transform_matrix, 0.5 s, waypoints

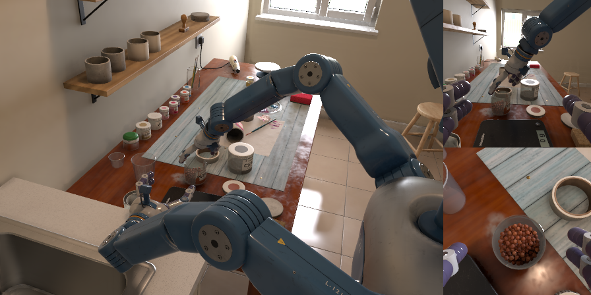R 679 -489 115, 43 -30 -85, -57 -82 1, 107, tips 0 -63 145, 12 61 147, -12 61 147. L 631 -168 230, 0 -100 0, -100 0 0, 98, tips 0 58 146, 12 -57 146, -12 -57 147. Camera 293 522 832, 24 -81 -53, -95 -32 5
right matrix: 0.705 -0.565 0.429 0.679 -0.479 -0.825 -0.300 -0.489 0.524 0.006 -0.852 0.115; gripper: 0.107; thumb: 0.000 -0.063 0.145; index: 0.012 0.061 0.147; middle: -0.012 0.061 0.147
left matrix: -0.003 -1.000 0.000 0.631 0.000 0.000 -1.000 -0.168 1.000 -0.003 0.000 0.230; gripper: 0.098; thumb: 0.000 0.058 0.146; index: 0.012 -0.057 0.146; middle: -0.012 -0.057 0.147

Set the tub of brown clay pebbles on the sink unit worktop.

right matrix: 0.704 -0.565 0.429 0.684 -0.479 -0.825 -0.301 -0.495 0.524 0.006 -0.852 0.086; gripper: 0.088; thumb: 0.000 -0.056 0.146; index: 0.012 0.054 0.147; middle: -0.012 0.055 0.147
left matrix: -0.003 -1.000 0.000 0.631 0.001 0.000 -1.000 -0.168 1.000 -0.003 0.001 0.230; index: 0.012 -0.057 0.147
